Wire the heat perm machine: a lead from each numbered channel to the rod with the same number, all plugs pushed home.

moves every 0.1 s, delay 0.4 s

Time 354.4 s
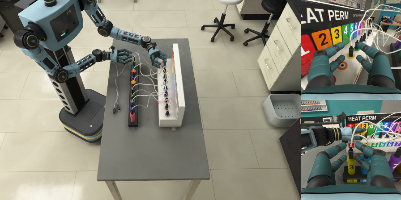C554 R461792549600506502501503400018t518483631i519517631m481518631r481482632e357774492 L515795537550512414414496450028t519522631i519478631m481477631r481522631e416773601

R470486499499499513500 L487483556522501512500
R471487497499498510500 L494486555522501512500
R471489495499495506500 L496489551522502511500
R475494490498491498500 L496493538520504508500
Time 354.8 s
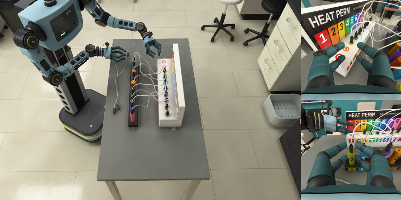C554 R450787549598519502501503400018t518483631i519517631m481517631r481483631e349776489 L506788555546535419414496449028t519522631i519478631m481478631r481522631e409770624

R479500483497486491500 L494497525517506505500
R485506474496483487500 L490500515516507503500
R490511466495481487500 L485504510515508503500
R494516459493479489500 L481507509515508503500
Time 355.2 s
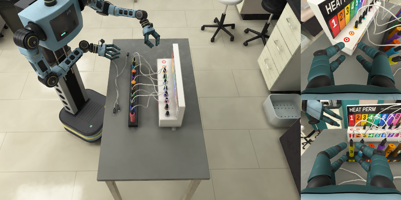C554 R441783548595529505505502400018t518483631i519517631m481517631r481483631e342777486 L503785573539559429413498450028t519522631i519478631m481478631r481522631e411760639

R497519455491478492500 L477509508514509503500
R500521453489478496500 L475510508514509503500
R502521452488478500500 L474510508513509503500
R503519451487479503500 L473511507513508503500
